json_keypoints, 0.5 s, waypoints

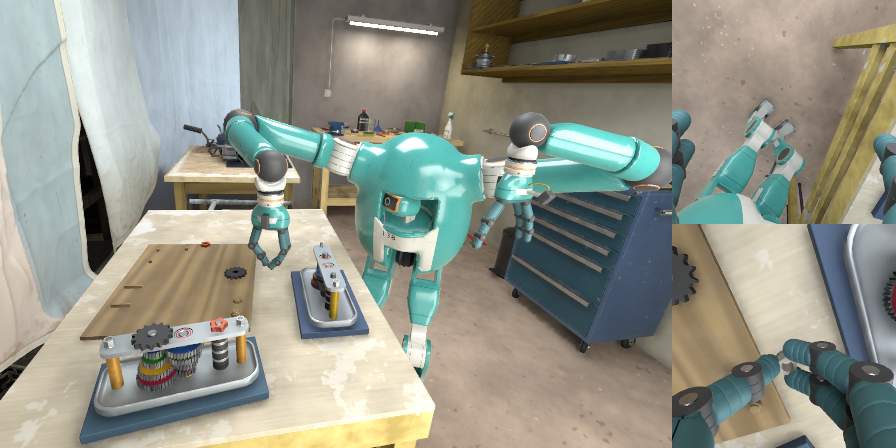R 476 -285 99, 1 0 -100, -18 98 0, 1, tips 0 -11 145, 12 8 146, -12 7 146. L 358 231 217, 0 0 -100, 69 -73 0, 126, tips 0 75 145, 12 -74 147, -12 -74 147. Base. Camera 1170 75 503, -90 -26 -36, -30 95 7
{"right": {"points": [474.8, -285.3, 219.1, 477.9, -295.8, 99.1, 474.1, -274.8, 99.1], "thumb": [0.0, -10.9, 144.7], "index": [11.5, 7.5, 146.3], "middle": [-11.5, 7.5, 146.4]}, "left": {"points": [358.3, 230.2, 337.3, 408.5, 177.6, 217.1, 308.2, 283.9, 217.6], "thumb": [0.0, 75.1, 145.4], "index": [11.5, -74.1, 146.5], "middle": [-11.5, -74.1, 146.5]}, "base": [0.0, 0.0, 0.000]}

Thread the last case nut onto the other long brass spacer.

{"right": {"points": [436.3, -252.7, 238.9, 445.1, -258.4, 118.9, 429.1, -246.4, 118.9], "thumb": [0.0, -3.7, 141.6], "index": [11.5, 2.2, 143.9], "middle": [-11.5, 2.2, 143.8]}, "left": {"points": [358.3, 230.1, 337.5, 408.4, 177.6, 217.3, 308.1, 283.8, 217.8]}}
